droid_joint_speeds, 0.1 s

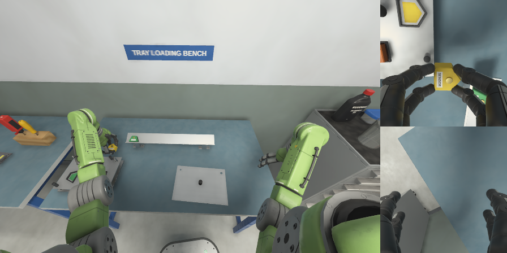R joints 42 -21 83 55 109 161 12, 376 -460 138, 0 0 -100, 57 82 0, 126, tips 18 -74 147, 18 74 147, -18 74 147, -18 -74 147. L joints 20 20 47 45 137 130 -75, 611 374 125, 15 -2 -99, 98 -15 15, 26, tips 19 21 145, 18 -21 146, -18 -20 146, -18 20 146. Torso joints 751. Base. Camera 114 -10 750, 70 -8 -71, -12 -99 0

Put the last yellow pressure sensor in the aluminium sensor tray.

[0.00, 0.00, 0.00, 0.00, 0.00, 0.00, 0.00, 0.00, 0.000, 0.000, 0.000, 0.000, 0.000, 0.000, 0.000, 0.000, 0.000, 0.000, 0.000, 0.000, 0.34, 0.36, -0.21, -0.43, -0.09, -0.01, -0.37, 0.91, 0.000, 0.000, 0.000, 0.000, 0.000, 0.000, 0.000, 0.000, 0.000, 0.000, 0.000, 0.000, 0.000, 0.000, 0.000, 0.00]
